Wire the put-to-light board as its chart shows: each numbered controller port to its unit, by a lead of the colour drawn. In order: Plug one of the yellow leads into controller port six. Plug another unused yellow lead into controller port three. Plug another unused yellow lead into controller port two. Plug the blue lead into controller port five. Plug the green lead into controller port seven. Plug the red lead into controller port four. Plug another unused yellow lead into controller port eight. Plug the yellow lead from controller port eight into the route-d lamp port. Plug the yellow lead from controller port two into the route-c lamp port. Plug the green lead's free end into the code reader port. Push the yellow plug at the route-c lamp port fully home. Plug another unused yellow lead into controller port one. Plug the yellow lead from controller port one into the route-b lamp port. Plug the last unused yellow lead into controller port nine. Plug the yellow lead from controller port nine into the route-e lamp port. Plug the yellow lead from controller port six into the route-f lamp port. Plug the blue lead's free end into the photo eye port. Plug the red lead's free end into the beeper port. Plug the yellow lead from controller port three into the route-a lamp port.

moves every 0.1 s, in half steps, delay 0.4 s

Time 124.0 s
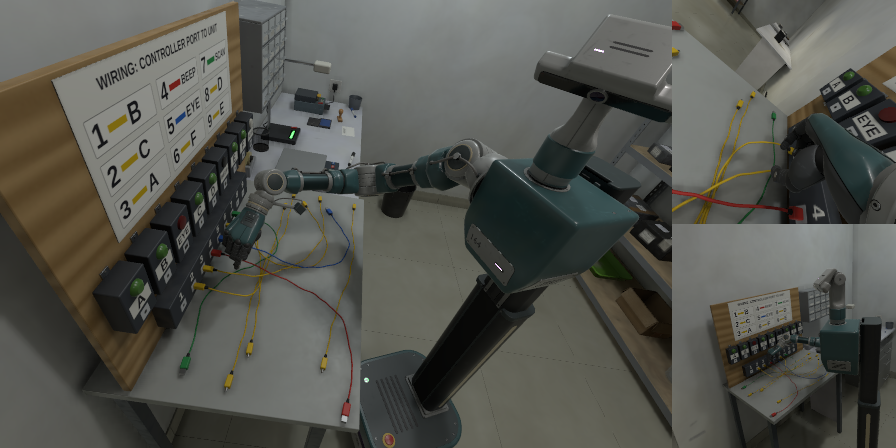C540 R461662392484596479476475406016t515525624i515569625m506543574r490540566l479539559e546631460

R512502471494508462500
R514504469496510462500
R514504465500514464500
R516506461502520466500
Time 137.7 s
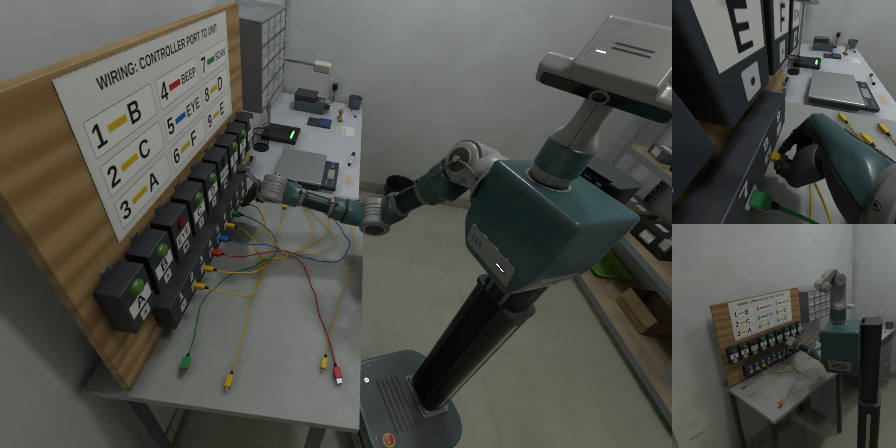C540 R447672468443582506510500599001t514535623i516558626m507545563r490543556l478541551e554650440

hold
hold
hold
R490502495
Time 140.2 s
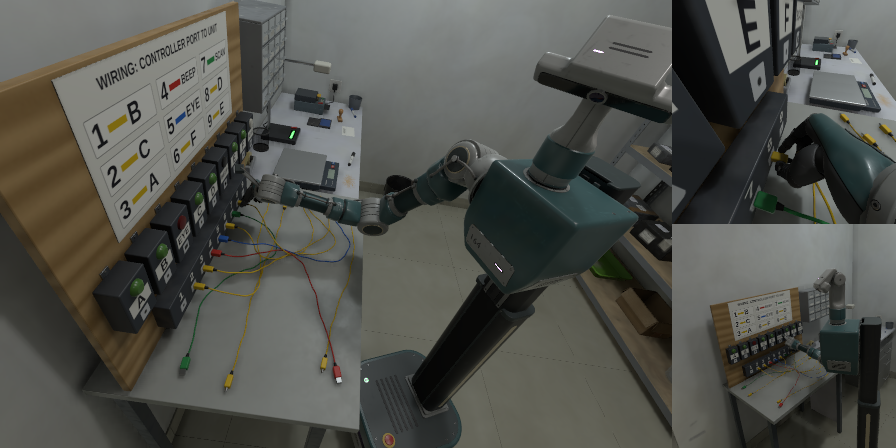C540 R446672468443582507511500599004t512534623i516560626m507545563r490543556l478541551e553650440

R520508497503496526500t503499501m500499504r500499503l501499506
R514504499501498518500t502501501i500499500m500497505r501497504l501499504
Rm500499504r500498504l501499504
R502498498
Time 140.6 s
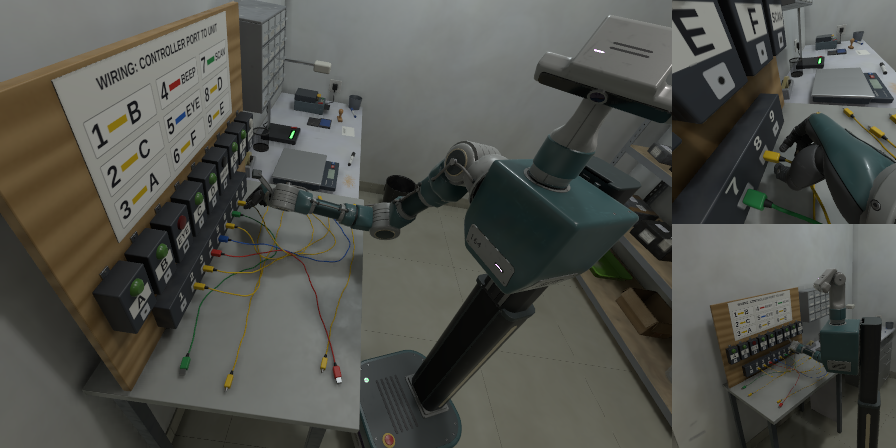C540 R450673468426567506508500600011t513529624i515565625m507545567r490542559l478540554e566655442

Rr500500502
Ri500499500m499501502r500501501l500500501
Rr500501501
R502498500
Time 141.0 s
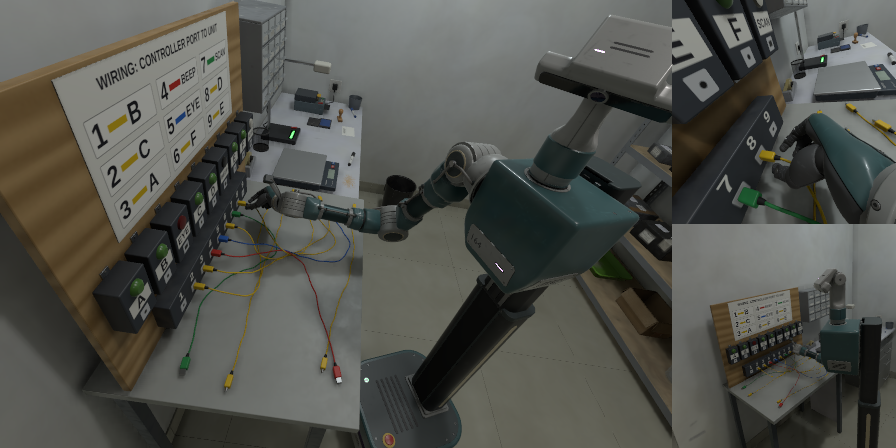C540 R451674468421561506507500600009t515530625i515565626m507543572r490539564l479539559e570656442

R502498502
hold
R502498500
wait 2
Rt501506500i501494500
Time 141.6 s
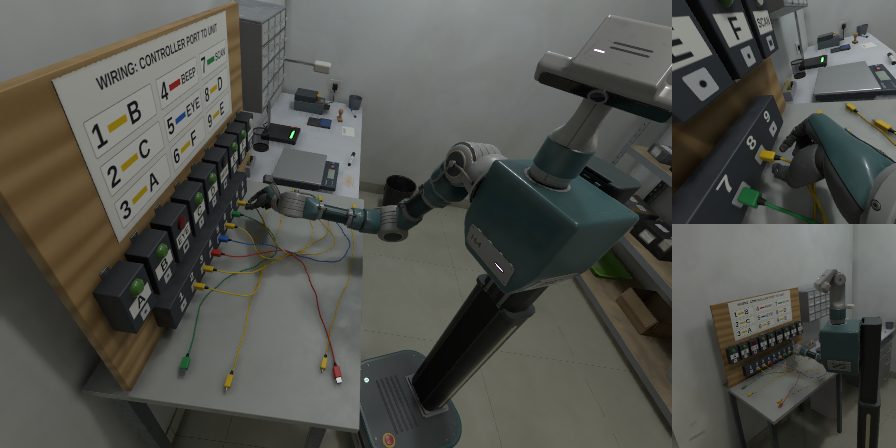C540 R451674468421561506507500600009t515530625i515564626m506544574r490540566l478539560e570656442

R502500498
Rt500506500i500494500
Rt500505498i500495498
Rt501513495i502487495m500500497r500500498l501500498
Rt500501500i500499500m501500500r500500501l501500500
R500496498t500505499i500496499r500500501
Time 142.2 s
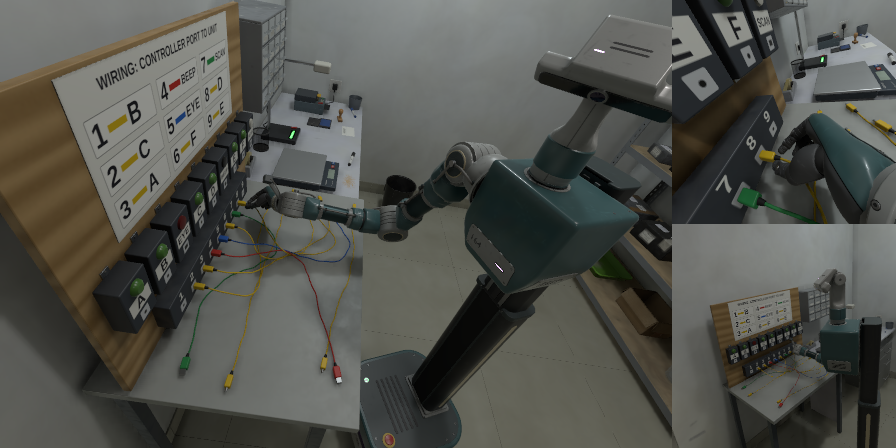C540 R451674468421561506507500600002t515534625i516559626m506544574r490540566l478539560e570656442

R496496496t501514495i502487495m500500498r500501499l500500498
R492496496t503525489i505477489m500500497r500500497
R492496494t503520492i504481492l501500497
R492496496t503517494i503483493m500500497r500500497l501501497
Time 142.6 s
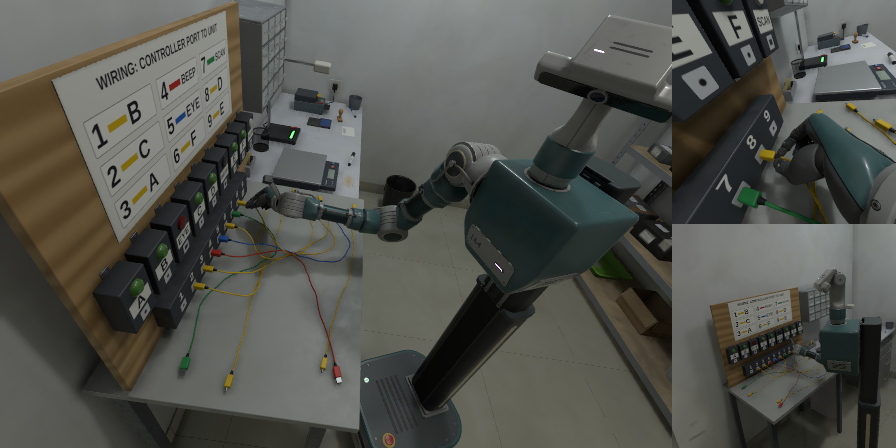C540 R451674468421561506507500600000t515536624i516556625m507544574r490540566l479539559e570656442

Rt503515495i503485494m500500497r500500497
Rt503513496i503487495m500500497l500500498
Rt503510497i502489496m500500497r500500497l500500498
Rt502508497i501492497m500500497l500500498
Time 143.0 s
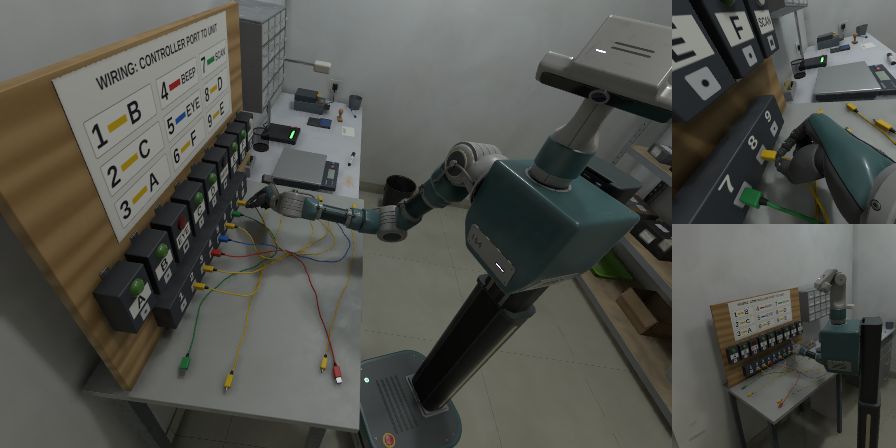C540 R451674468422562506508500600000t514539623i516555625m507544570r490540562l479540556e569656441

Rt502506498i500494498m500500497r500501497l500501498
R494498496t502505499i501495499
R498498498500500500500t502501500i500499500m500500501r500500501l500500501
R502498498t502493500i500506500m500499505r500499504l501499504
R502498500t502488500i499512500l501498504
Rt501488500i499512500m500498505r500500507l500499505
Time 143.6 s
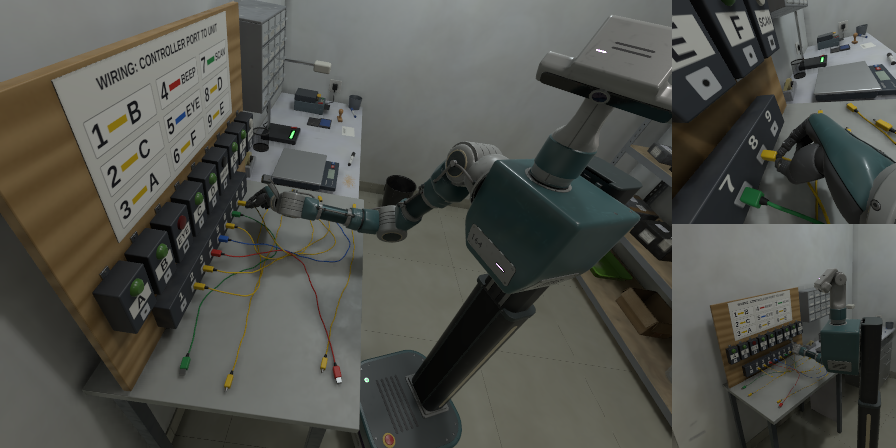C540 R450674468422562506508500600000t513538624i516556625m507544565r490541558l479540553e569656441

Ri499509500m500499504r499501504l500500504
R506494498t500497500i500503500m500500502r500501503
R516482497m500501502r500500501
R528466497
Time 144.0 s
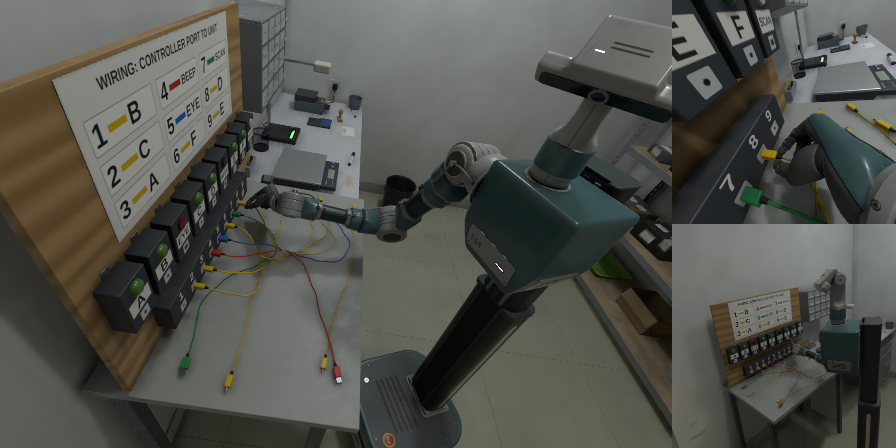C540 R450674467422562506508501600008t515530624i516563625m507543570r490540562l479539556e569656441

R538452500500494494500
R542448506501488488500m499501501e526488543
R535458514503480482500e521478559
R523478519505474478500e515470563
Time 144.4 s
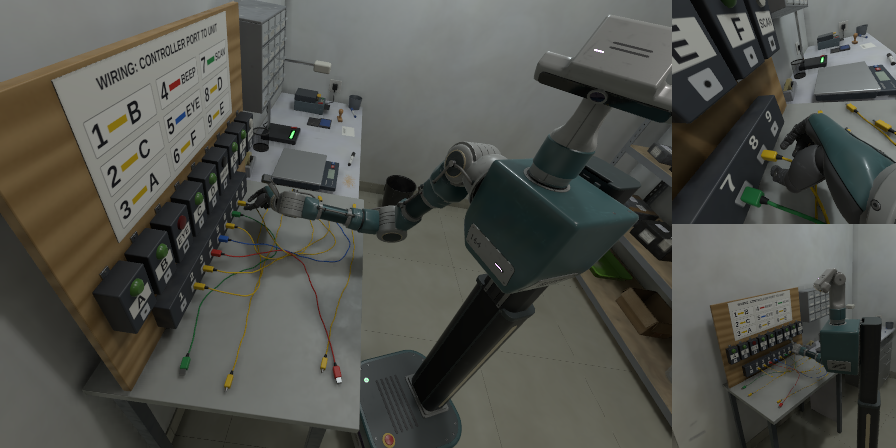C540 R452672467422562506508500600016t515525624i516569625m507543573r490540566l479539559e571657442

R513490521505470474500
R511494521505470474500
R509494522503468474500
R509494522499468476500
